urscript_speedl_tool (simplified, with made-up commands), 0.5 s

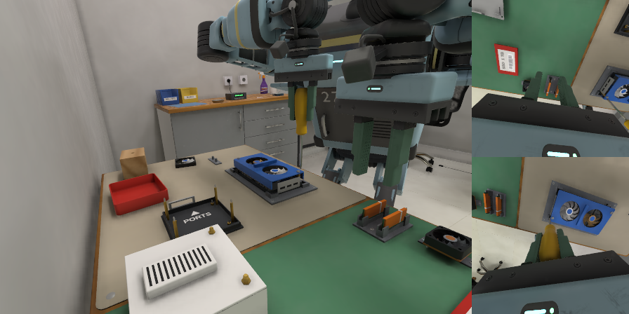R 143 87 529, 0 100 0, -84 0 54, 27. L 178 128 289, -1 100 0, -45 -1 89, 33. Base. Camera 274, -2 32 95, 100 6 0

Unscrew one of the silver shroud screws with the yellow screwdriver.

right: speedl(in_tool([-0.012, 0.014, 0.024, -0.01, 0.02, 0.00]), a=5)
right: rq_move(255)
left: speedl(in_tool([0.000, 0.000, 0.000, 0.00, 0.00, 0.00]), a=5)
left: rq_move(178)
set_base([0.000, 0.000, 0.000])
